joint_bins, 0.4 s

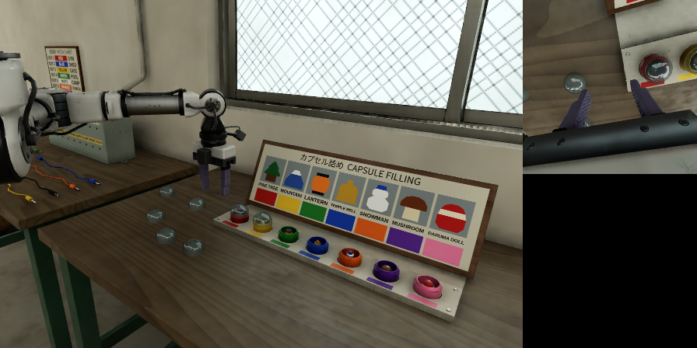R joints -62 88 89 104 -88 -91 -43, 731 88 81, 0 0 -100, 2 -100 0, 63. Torso joints 648. Base. Camera 137 -526 416, 75 58 -33, 62 -79 2

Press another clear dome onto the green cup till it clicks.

110 135 136 117 123 137 157 145 125 128 128 128
